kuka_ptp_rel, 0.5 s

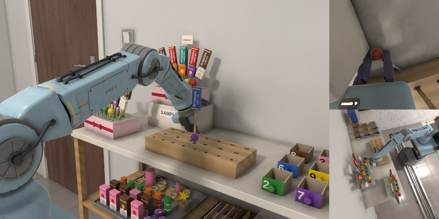R joints -7 70 12 49 -53 55 -159, 812 98 29, 37 -21 -91, -9 -98 19, 26. Torso joints 506. Base. Camera -94 -470 391, 76 61 -25, 63 -78 1

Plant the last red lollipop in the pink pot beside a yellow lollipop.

PTP_REL {A1 0.21, A2 -3.09, A3 0.44, A4 -0.28, A5 0.41, A6 3.62, A7 -3.18}
GRIP(18.0)
